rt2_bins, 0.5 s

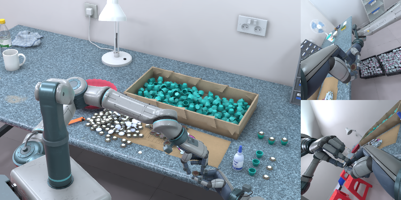R 525 -54 136, -74 66 9, 67 74 8, 0, tips 21 39 122, 21 54 121, 6 30 92, -9 26 81, -17 28 72. L 522 -54 162, 2 -2 -100, -74 68 -3, 13, tips 15 -25 122, 15 -70 123, 6 -36 86, -8 -31 78, -18 -32 70. Camera -365 -839 1186, 55 64 -53, 77 -64 2

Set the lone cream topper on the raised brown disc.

0 128 128 128 128 128 128 255 128 128 128 128 128 128 128 128 128 128 128 128 128 128 128 128 128 149 128 128 128 219 128 128 128 128 128 128 128 128 128 128 128 128 128 128 128
